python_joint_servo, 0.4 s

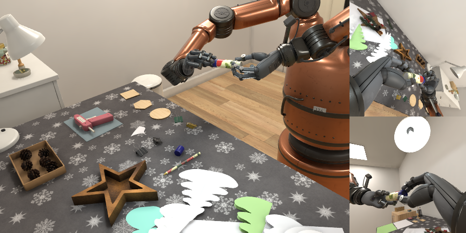R joints 31 80 45 52 51 82 -72, 587 -77 297, -35 94 1, 62 23 75, 16, tips 15 24 104, 20 51 105, 5 54 105, -9 36 47. L joints 24 40 37 119 -16 -28 80, 561 -7 304, 35 -94 0, -80 -30 52, 14, tips 11 -28 104, 20 -51 104, 5 -59 104, -9 -37 47. Torso joints 98. Camera 1171 568 642, -47 -71 -51, -80 60 -10
right.servo_j([0.546, 1.404, 0.787, 0.910, 0.886, 1.428, -1.258])
right.gripper.move(0.016)
right.move_thumb(0.015, 0.024, 0.104)
right.move_index(0.020, 0.051, 0.105)
right.move_middle(0.005, 0.054, 0.105)
right.move_ring(-0.009, 0.036, 0.047)
left.servo_j([0.415, 0.702, 0.645, 2.077, -0.273, -0.489, 1.395])
left.gripper.move(0.014)
left.move_thumb(0.011, -0.028, 0.104)
left.move_index(0.020, -0.051, 0.104)
left.move_middle(0.005, -0.059, 0.104)
left.move_ring(-0.009, -0.037, 0.047)
torso.move(0.098)

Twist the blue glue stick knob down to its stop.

right.servo_j([0.546, 1.405, 0.788, 0.909, 0.886, 1.428, -1.260])
right.gripper.move(0.044)
right.move_thumb(0.013, 0.010, 0.104)
right.move_index(0.020, 0.068, 0.105)
right.move_middle(0.005, 0.067, 0.105)
right.move_ring(-0.009, 0.035, 0.051)
left.servo_j([0.417, 0.704, 0.648, 2.076, -0.275, -0.486, 1.397])
left.gripper.move(0.000)
left.move_thumb(0.016, -0.046, 0.097)
left.move_index(0.019, -0.047, 0.103)
left.move_middle(0.005, -0.047, 0.100)
left.move_ring(-0.009, -0.036, 0.047)
